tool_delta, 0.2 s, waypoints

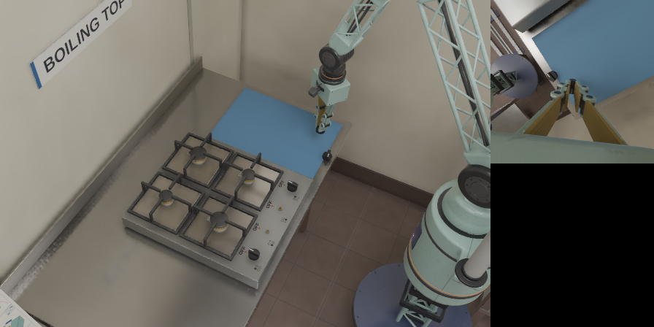R 331 1439 1363, 1 100 2, -42 -2 91, 10. Camera 2376, 3 78 63, 100 -3 0

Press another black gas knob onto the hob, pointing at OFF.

R549459489502502465490
